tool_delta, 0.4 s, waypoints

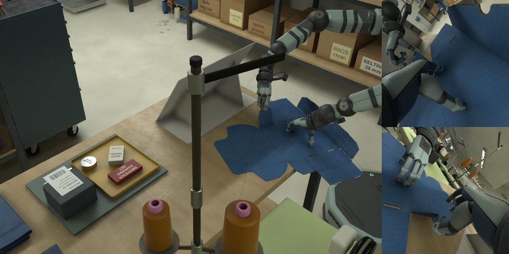R 279 922 1290, -6 92 -38, -17 -39 -91, 25, tips 14 15 89, 13 68 91, 6 37 63, -8 34 56. L 407 976 1186, -4 100 0, 47 2 -88, 81, tips 15 11 102, 17 -89 104, 3 -93 104, -10 -88 102. Base. Camera 1808, -1 61 79, 100 1 0

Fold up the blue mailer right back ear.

R528540532528501500503t501497501m500500499r499500500 L505508523497503500494t501493502i501499499m502524503 B500500501
